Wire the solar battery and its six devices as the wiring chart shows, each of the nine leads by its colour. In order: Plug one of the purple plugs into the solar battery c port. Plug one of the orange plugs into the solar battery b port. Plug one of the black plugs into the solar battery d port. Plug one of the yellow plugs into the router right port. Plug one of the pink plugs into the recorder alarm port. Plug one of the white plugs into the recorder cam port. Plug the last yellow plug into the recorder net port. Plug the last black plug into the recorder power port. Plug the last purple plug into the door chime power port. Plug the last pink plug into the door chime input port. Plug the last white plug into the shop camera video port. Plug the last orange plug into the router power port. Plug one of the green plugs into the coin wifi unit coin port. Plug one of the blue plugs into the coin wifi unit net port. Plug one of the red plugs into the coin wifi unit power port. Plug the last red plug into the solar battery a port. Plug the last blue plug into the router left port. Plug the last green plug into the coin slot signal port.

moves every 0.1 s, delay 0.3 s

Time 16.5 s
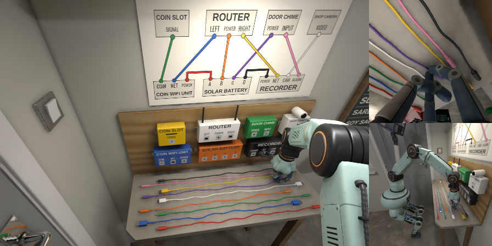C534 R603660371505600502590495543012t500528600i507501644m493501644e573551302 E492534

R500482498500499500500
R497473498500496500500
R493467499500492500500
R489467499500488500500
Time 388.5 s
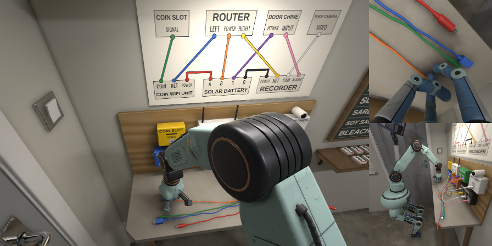C534 R483660341494600499403494475021t500528601i512507647m488508647e522538288 E492534

Rt500499498i489494494m510494495
hold
hold
Ri494498497
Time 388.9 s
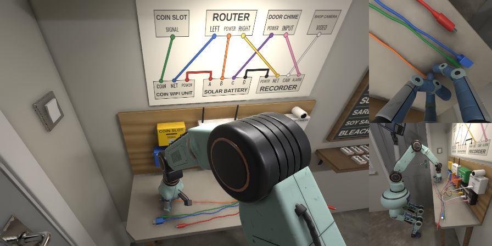C534 R483660341494600499403494475018t500529602i511506646m490506646e522538288 E492534

Rt500500501m505499498
hold
Rt500501502
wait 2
Rt500499498
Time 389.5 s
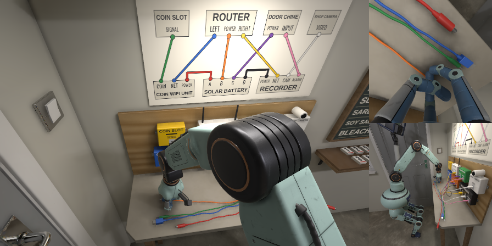C534 R483660341494600499403494475011t500528601i507502644m494501644e522538288 E492534

Rt500499497
hold
R500498500
R500496500
Rt500500501
hold
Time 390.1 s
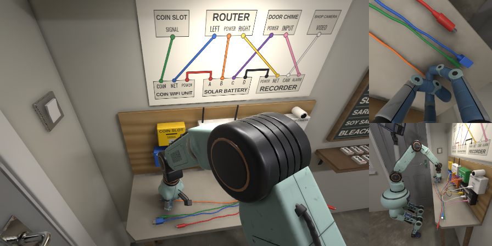C534 R483660341494600499403494475011t500528600i507502644m494501644e522538288 E492534

Rt500501502
Rt500501502
Ri508507503m491507503
Rt500499498i509507502
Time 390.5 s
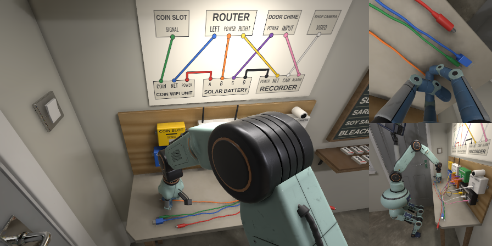C534 R483659341494600499403494475011t500528601i507502644m494501644e522538288 E492534

Ri509507502m491507502
Rm494504501
hold
hold
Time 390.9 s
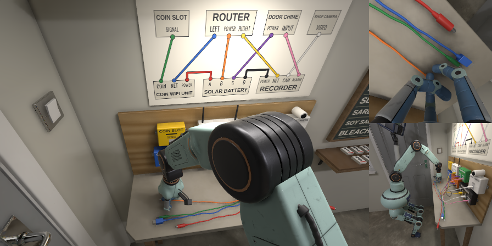C534 R483659341494600499403494475022t500528601i513507646m488506646e522538288 E492534

Rt500500501m498502501
Rt500501501m498503501
Rt500501502m498503501
Rm498502501
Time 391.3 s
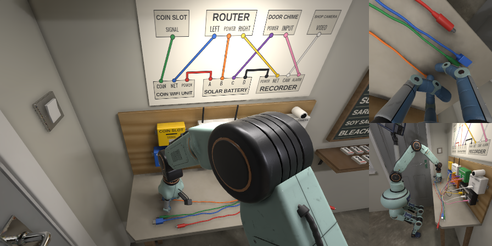C534 R483659341494600499403494475027t500527600i516510646m484509646e522538288 E492534

Rt500500501
Rm500499500
Rm500498499
R500499500m501496499
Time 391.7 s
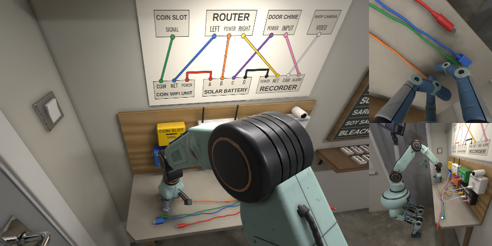C534 R483659341494600499403494475029t500529602i517510646m483511647e522538288 E492534

R499491500m501499499
R498482502500501500500m501500500
R492474508500505500500
R486470514500508500500
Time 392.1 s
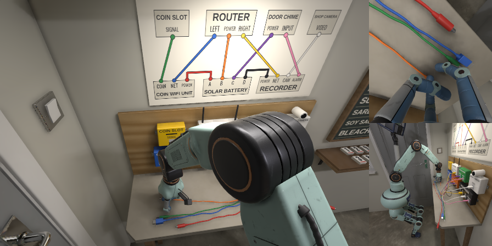C534 R483658341494600499403494475028t500528602i517510646m483508646e522538288 E492534

R485475514499507499500
R489483511499505499500
R494491506500503500500
hold
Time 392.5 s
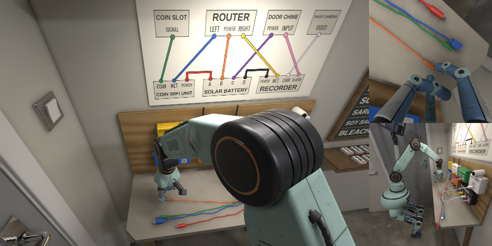C534 R478646345494600500402494483028t500528602i517510646m483509646e522535286 E492534

hold
R500500500
R501501500
R504508500500501500500
R509517501
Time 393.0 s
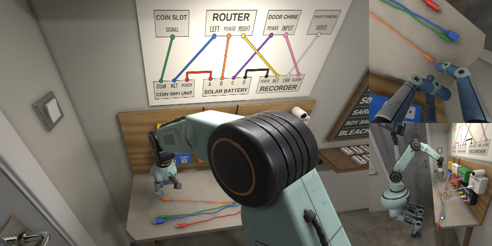C534 R476643347495600499401495487028t500528602i517510646m483509646e521536286 E492534

R512524501500501500500
R514527500500501500500
R510525500500501500500
R506522500500501500500
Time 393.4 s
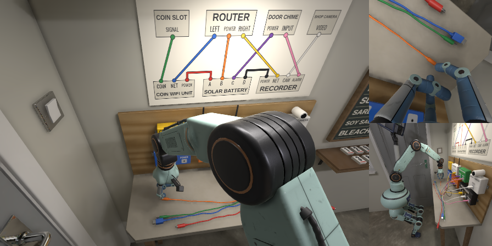C534 R479648347495600499401495488028t500528602i517510646m483509646e522537287 E492534

R502516500
R501511500
R500505500
hold
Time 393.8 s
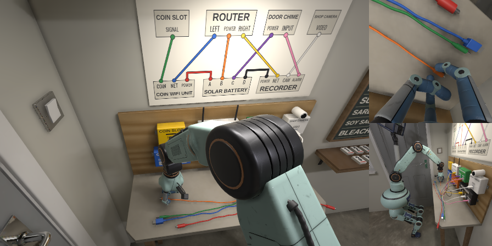C534 R482659347495600499401495489028t500528602i517510646m483509646e521540291 E492534

Rm500501500
Ri500500501m499502501
hold
R501500500m499503502
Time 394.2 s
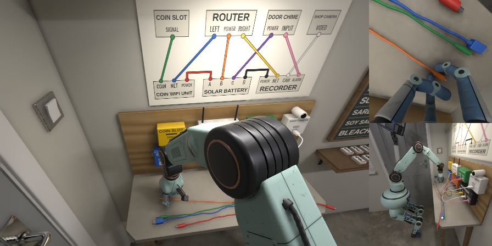C534 R482660347495600499401494489028t500528602i516510646m484509646e521542292 E492534

R501498500i501500501
R501499499
Rm499500500
R500501500i500500499m500498499
Rm501496497
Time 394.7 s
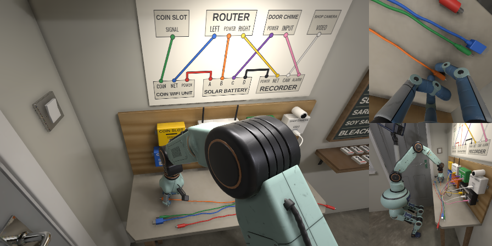C534 R483660347495600499401495489029t500528602i517510647m483512648e521541291 E492534

Rm502496497
Rm501498499
Rm500501501
R500499500
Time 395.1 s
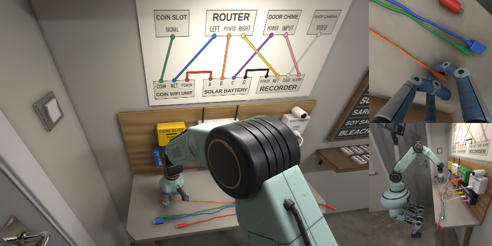C534 R483660347495600499401495489028t500528602i517509647m484509646e521541291 E492534

hold
R500499500
hold
hold
Ri496498500m503499500
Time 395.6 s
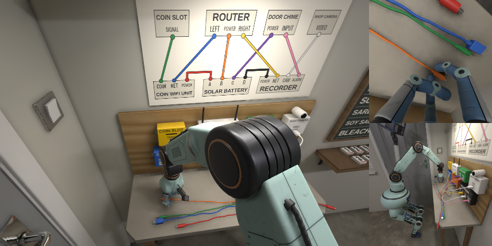C534 R483660347495600499401495489028t500528602i517510647m484509646e521541291 E492534

Ri489494497m511494497
Ri489494497
Ri489494496m511494496
Ri492495497m508496497
Ri488494494m512494494
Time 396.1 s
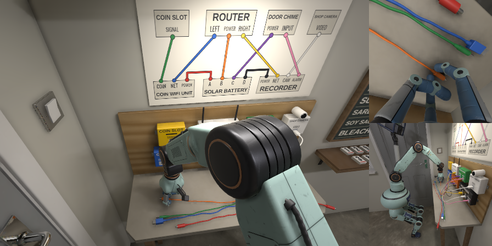C534 R483660347495600499401495489023t500528602i513507646m487507646e521541291 E492534

Ri487495493m513495493
Ri484496491m516496491
Ri482499490m518499490
Ri481501489m519501489
